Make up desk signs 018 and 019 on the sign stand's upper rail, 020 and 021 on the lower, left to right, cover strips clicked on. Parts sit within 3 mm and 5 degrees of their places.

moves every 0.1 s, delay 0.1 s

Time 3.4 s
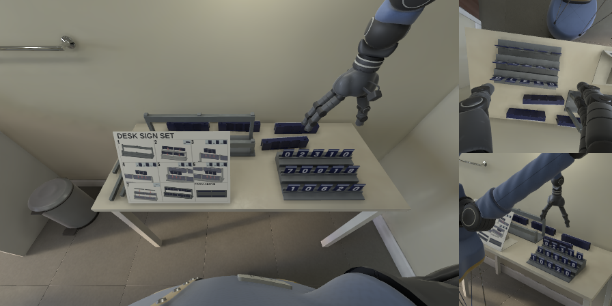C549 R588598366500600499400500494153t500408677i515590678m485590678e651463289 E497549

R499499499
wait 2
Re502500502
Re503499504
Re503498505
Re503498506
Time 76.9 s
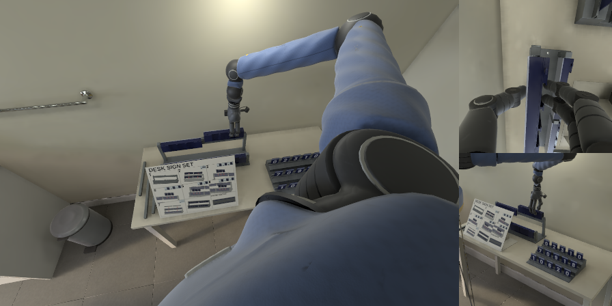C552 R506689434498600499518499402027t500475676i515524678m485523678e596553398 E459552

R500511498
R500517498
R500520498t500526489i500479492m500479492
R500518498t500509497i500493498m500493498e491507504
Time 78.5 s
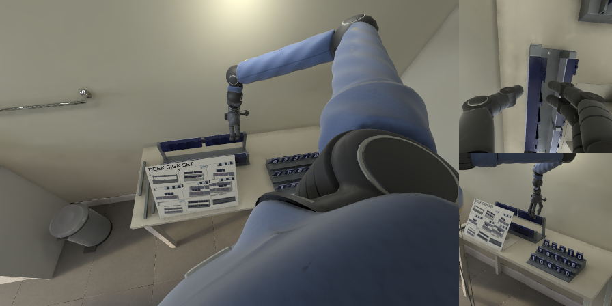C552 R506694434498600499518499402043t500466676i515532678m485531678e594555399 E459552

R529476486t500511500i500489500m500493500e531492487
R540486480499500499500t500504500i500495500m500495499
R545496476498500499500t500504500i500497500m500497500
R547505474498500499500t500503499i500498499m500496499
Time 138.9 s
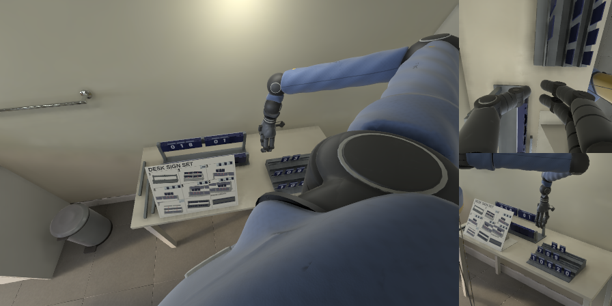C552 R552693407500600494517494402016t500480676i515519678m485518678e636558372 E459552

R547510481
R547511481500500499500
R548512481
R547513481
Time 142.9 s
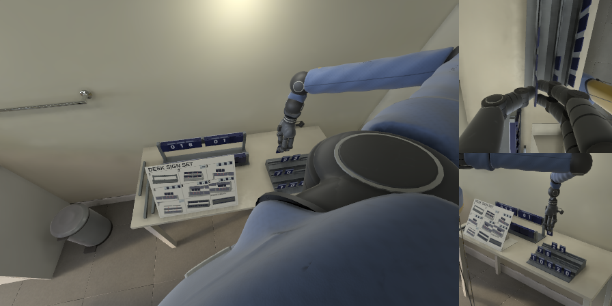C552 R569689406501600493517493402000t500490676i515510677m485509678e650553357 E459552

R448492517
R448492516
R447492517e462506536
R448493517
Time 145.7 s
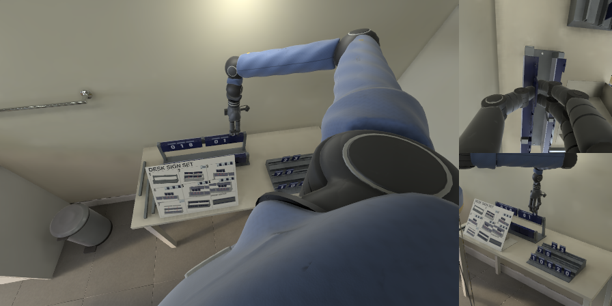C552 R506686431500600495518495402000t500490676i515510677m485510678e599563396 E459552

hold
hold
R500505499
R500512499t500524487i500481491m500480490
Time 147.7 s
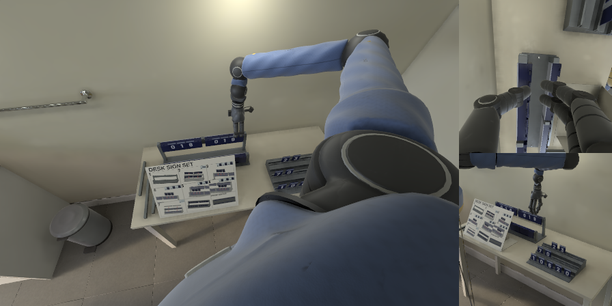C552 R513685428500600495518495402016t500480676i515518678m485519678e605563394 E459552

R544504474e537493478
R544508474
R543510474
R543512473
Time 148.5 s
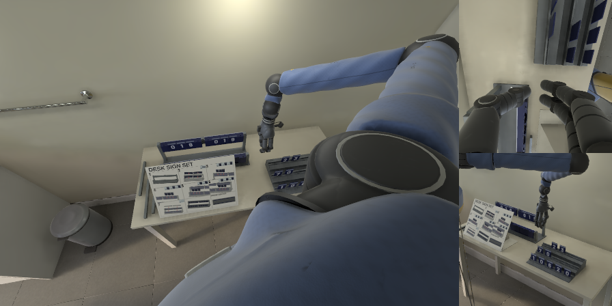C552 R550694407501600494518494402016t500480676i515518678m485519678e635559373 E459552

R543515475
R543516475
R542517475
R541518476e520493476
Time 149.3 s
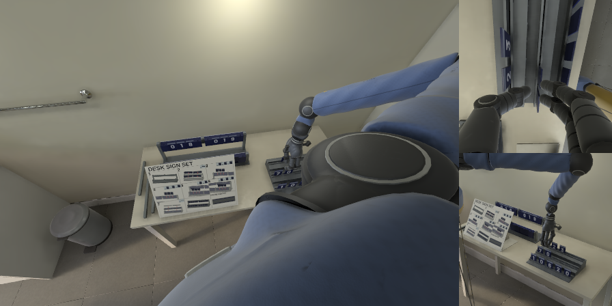C552 R584709388501600493518493402016t500480676i515518678m485519678e652551354 E459552

R508504495
hold
hold
R501506498
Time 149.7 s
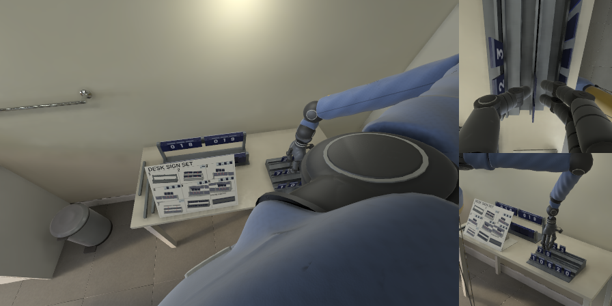C552 R588711387501600493518493402016t500480676i515518678m485519678e654550352 E459552

R502514497t500503500i500497500m500496500
R501517498t500504500i500496500m500495500
R500514499
R500508498t500504500i500496500m500495500
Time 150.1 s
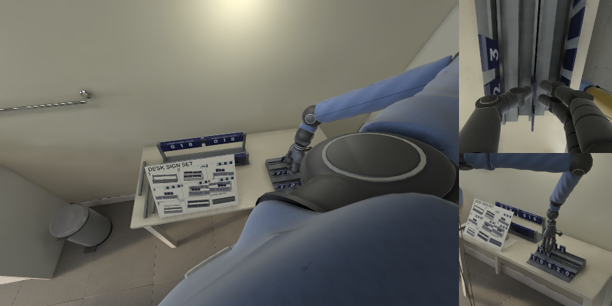C552 R588717387501600493518493402011t500483676i515516678m485515678e652551355 E459552

Rt500504500i500496500m500495500
Rm500495500
Rt500504501i500496501m500495500
Rt500499501i500496501m500499500
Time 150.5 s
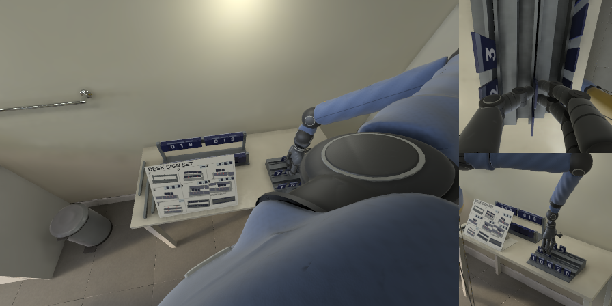C552 R589719386501600493518493402003t500486676i515512678m485511678e651552356 E459552

Rt500499500i500495500
R500498499t500508496i500495497m500493497
R500492499t500522489i500487493m500483492
R500486499t500533481i500479488m500475487
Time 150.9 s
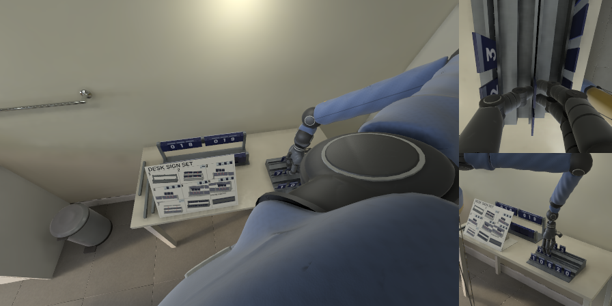C552 R589718386501600493518493402000t500487676i515509678m485509678e651552356 E459552

R500483499t500533480i500476487m500473486
R499481499e508498491
R498476502t500531481e509500489
R494472506i500476487
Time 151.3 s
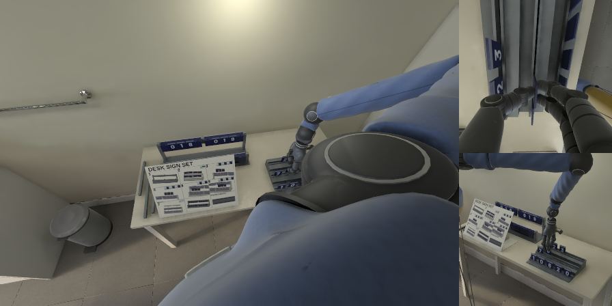C552 R588712387501600493518493402000t500489676i515509677m485509678e654551352 E459552

R483475512
R469481517
R455487516
R447492512
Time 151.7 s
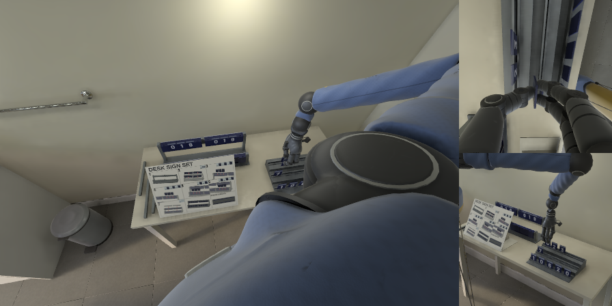C552 R581704392501600493518493402000t500489676i515509677m485509678e653552353 E459552

R445496507
R444498504
R444499501
R444500501
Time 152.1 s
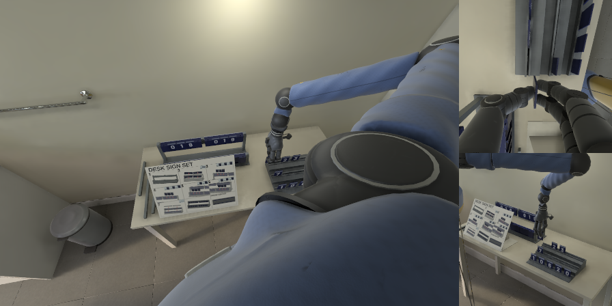C552 R555702396501600493518493402000t500489676i515509677m485509678e641557367 E459552

R444501500
R443501500e458513533
R444501499e457512531
R444500500500500501500e455510529
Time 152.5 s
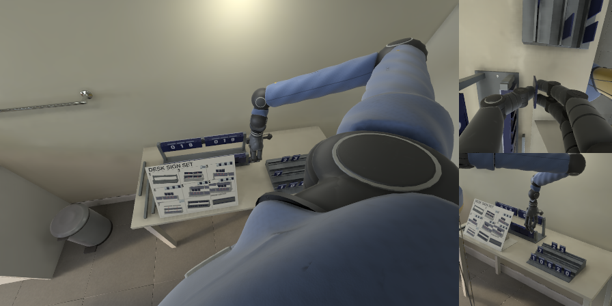C552 R531703397501600493518493402000t500489676i515509677m485509678e624564382 E459552

R445501497
R444499496
R444499494500500500500
R444498493
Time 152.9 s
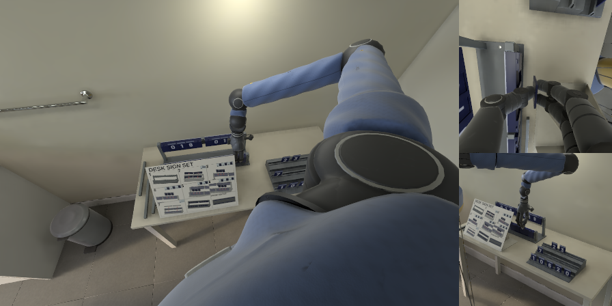C552 R508704396501600493518493402000t500489676i515509677m485509678e605569393 E459552

R444497491
R445497490e451508517
R445497489e451507515
R445496489e450507513
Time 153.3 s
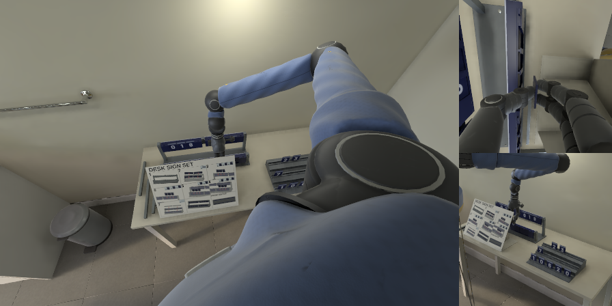C552 R484704393501600493518493402000t500489676i515509677m485509678e583573402 E459552

R445496489e449506511
R445496489
R445496491
R445498492
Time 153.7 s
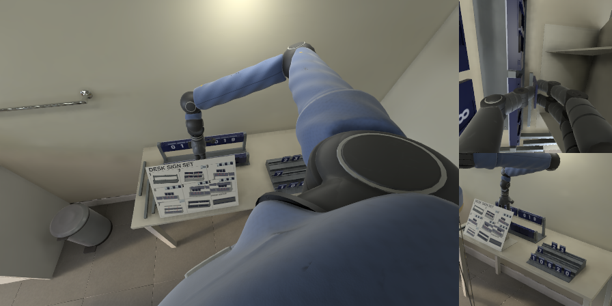C552 R460703388501600493518493402000t500489676i515509677m485509678e560575406 E459552

R445498494
R445498496
R447499500e450504498
R451500503e455501497
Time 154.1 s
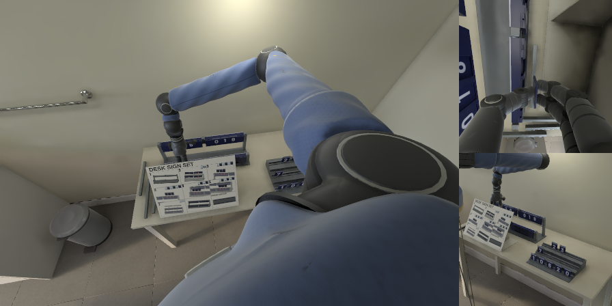C552 R437703387501600492518492402000t500489676i515509677m485509678e538579407 E459552

R462501504
R475501503
R488499502
R497498500
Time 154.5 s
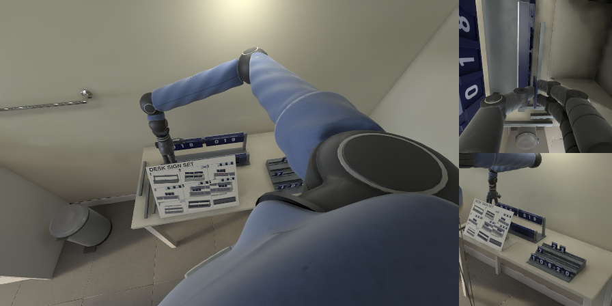C552 R423704389501600493518492402000t500489676i515509677m485509678e522579406 E459552

hold
hold
R500500501
R500501504499500500500
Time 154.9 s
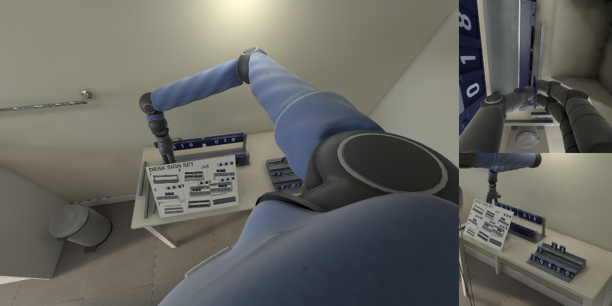C552 R422703389501600493518493402000t500489675i515509677m485509678e521579406 E459552

R501502505499500499500
R501502504
R501502501
R501502500
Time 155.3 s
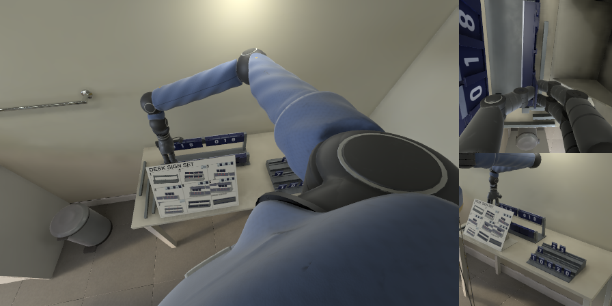C552 R423705392502600492517492402000t500489675i515509677m485509678e521580405 E459552

R500502499
R500502499
R500503498
R500503498
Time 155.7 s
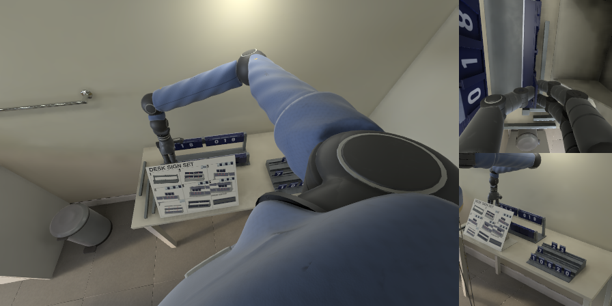C552 R423707392502600492517492402000t500489675i515509677m485509678e521581405 E459552

hold
hold
R500498499
hold
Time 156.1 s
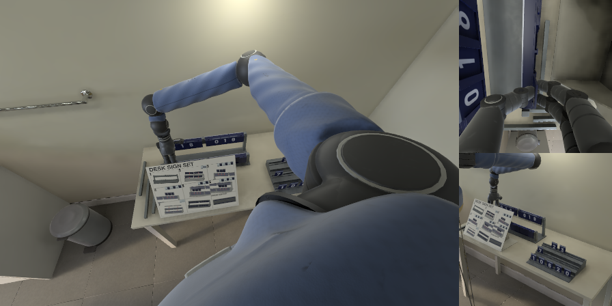C552 R423708392502600492517492402000t500489675i515509677m485509678e521581405 E459552

R500499499
R500505499
R500510499t500524488i500481491m500479490
R500512498t500508496i500493497m500493497
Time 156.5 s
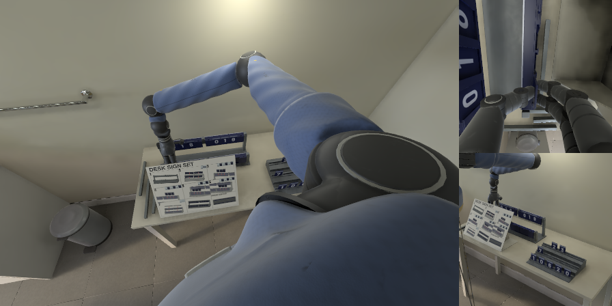C552 R423709392502600492518492402000t500489676i515509677m485509678e521582405 E459552

R500511499t500499500i500501500m500501500
R500506499t500498500i500502500m500502500
R500501498t500497500i500503500m500503500
R500499498t500496500i500504500m500504500
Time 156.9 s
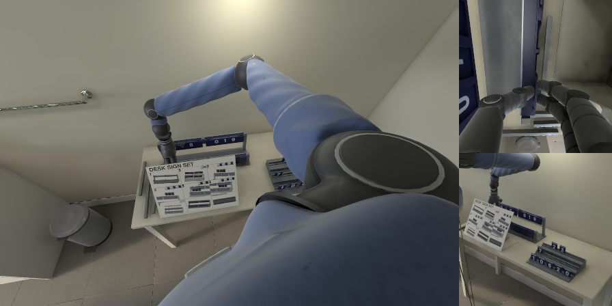C552 R423713392502600492518492402002t500486676i515511678m485511678e520585404 E459552

Rt500493500i500507500m500508500
Rt500492500
Rt500492501m500505500
R500497499t500493501
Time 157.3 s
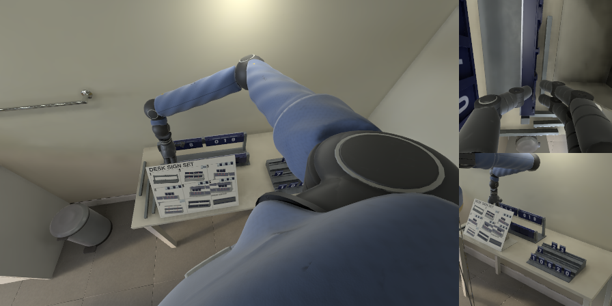C552 R423713392502600492518492402015t500481675i515517678m485518678e520585404 E459552

R501489499
R504481499t500499501
R515478500t500503500
R529480501t500504500
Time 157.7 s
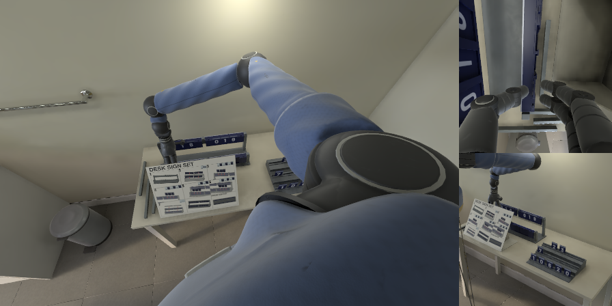C552 R425708392502600492517492402021t500476677i515518678m485519678e522583405 E459552

R542484503e539488506
R550488503t500502500
R554493502
R554495502
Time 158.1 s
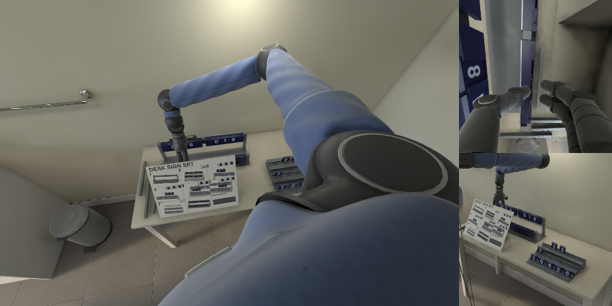C552 R443702394501600493517492402017t500479676i515518678m485519678e538577408 E459552

R554496503
R554497503
R555498502e551493493
R555498502e552491491
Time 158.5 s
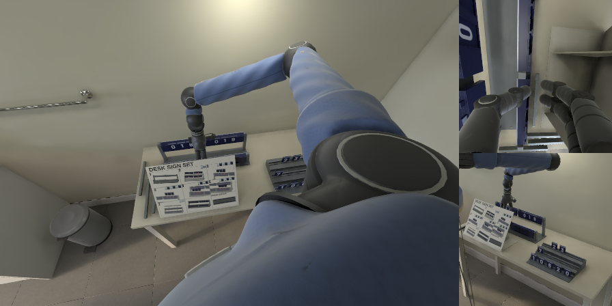C552 R466701395501600492518492402017t500480676i515518678m485519678e561575406 E459552

R554498502e551491489
R555498502e550491487
R555498503
R554498503501500500500
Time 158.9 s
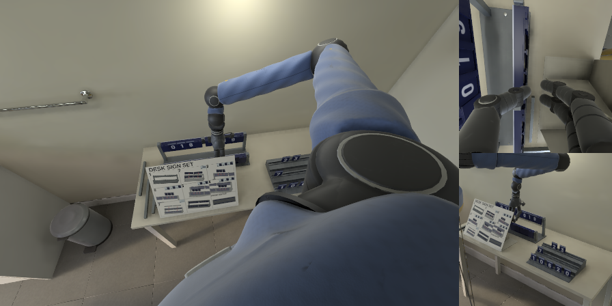C552 R490701397501600492518492402017t500480676i515518678m485519678e583571402 E459552

R555499503
R555498502
R554498502
R554498502
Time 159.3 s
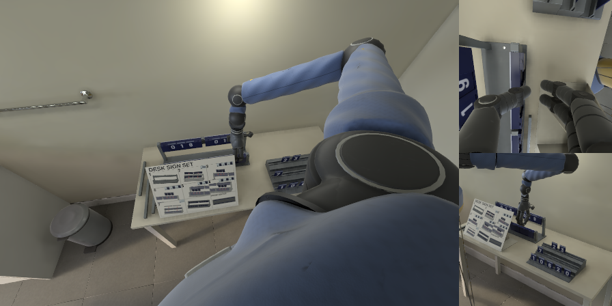C552 R513701398501600493517493402017t500480676i515518678m485519678e605568393 E459552

R554499502
R555499503
R555499503
R555499502
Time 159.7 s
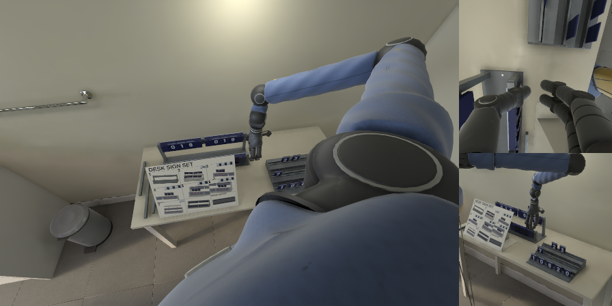C552 R537701400501600493518493402017t500480676i515518678m485519678e624563382 E459552

R555500503
R555501503
R554503503
R553504504
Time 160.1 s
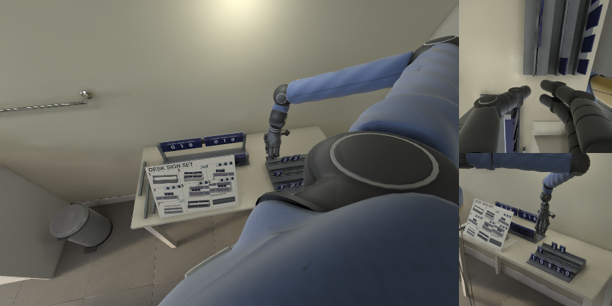C552 R560702402501600493518492402017t500480676i515518678m485519678e639558369 E459552

R551507504
R547509504501500500500
R535509504
R524506502
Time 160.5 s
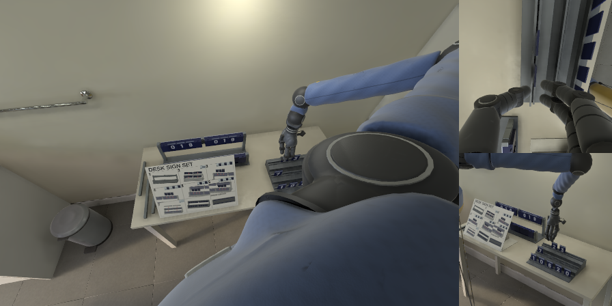C552 R581706404501600493518493402017t500480676i515518678m485519678e648554360 E459552

R511502501
hold
Re500506500
hold
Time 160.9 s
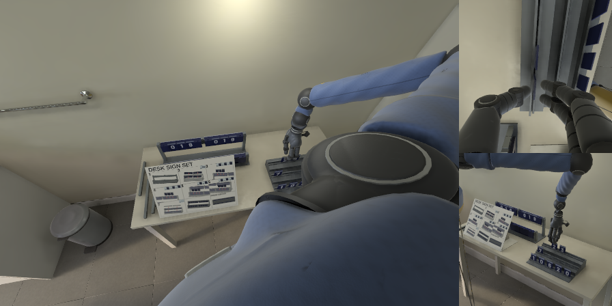C552 R585707405501600493518493402017t500480676i515518678m485519678e649553358 E459552

hold
R499505499
R497511500t500504500i500497500m500495500
R497514500t500505500i500496500
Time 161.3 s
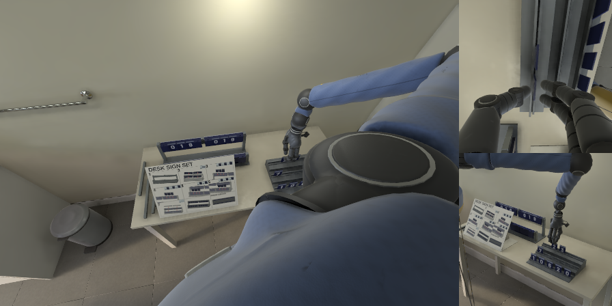C552 R585709405501600493518493402017t500480676i515518678m485519678e649553358 E459552

R499512500m500495500
R500507499t500505500i500496500m500494500
R500501498t500505500i500496500m500495500
Ri500496500m500495500
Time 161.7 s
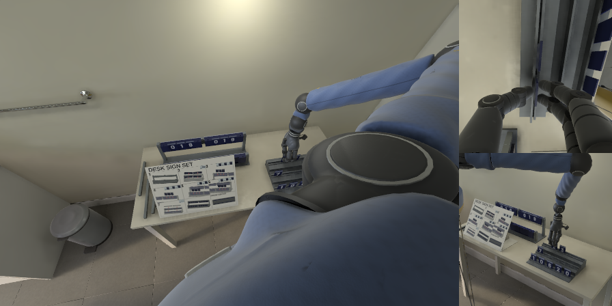C552 R585714405501600493518493402005t500486676i515514678m485513678e647555361 E459552

Rt500505500i500496500m500498499
Rt500499500i500495500m500499499
Rt500507497i500496498m500493497
R500497499t500519490i500486494m500483493
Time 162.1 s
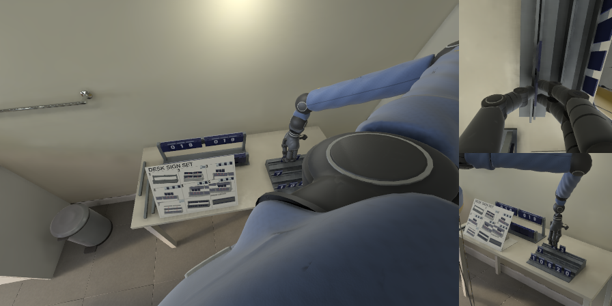C552 R585714405501600493518493402002t500487677i515511678m485511678e647555361 E459552

R500492499t500531481i500478488m500475487
R500486499t500533479i500476487m500474486
R499483499t500532480m500474486
R499482499m500474487e504499493
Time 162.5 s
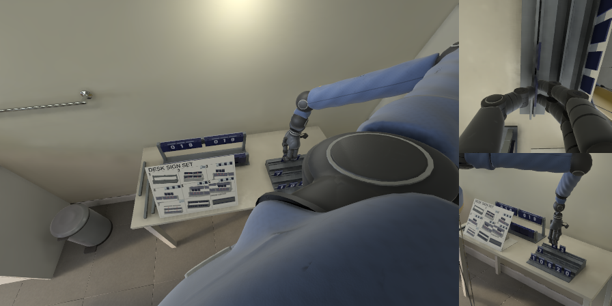C552 R585710405501600493518493402000t500490676i515510677m485509677e648554359 E459552

R498478498t500531481e505499492
R493474497e504498493
R480477497e498500502
R466483496e489506512
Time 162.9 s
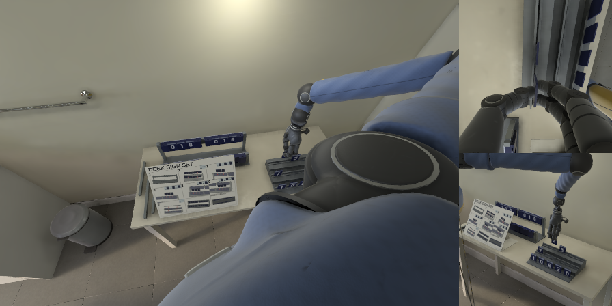C552 R582701405501600494517493402000t500490676i515510677m485509678e651553356 E459552

R454489495
R448493494
R446496494
R446497493
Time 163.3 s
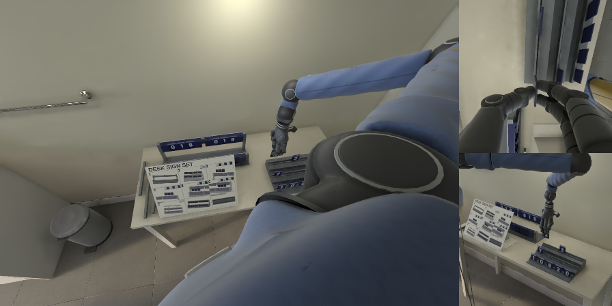C552 R563697403501600493518493402000t500490676i515510677m485509677e645556363 E459552

R446498493
R446499493
R447500493499500500500
R446500493e462508530
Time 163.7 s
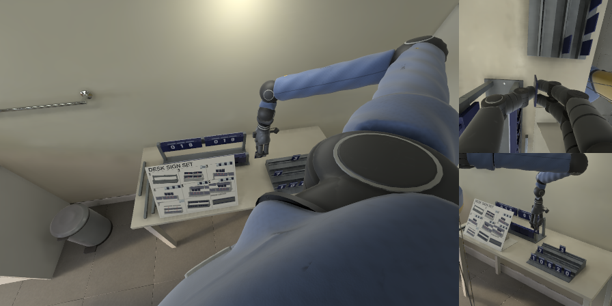C552 R540697401501600493518493402000t500490676i515510677m485509677e631561376 E459552

R446499493
R446499494
R447500492
R447500491500500501500
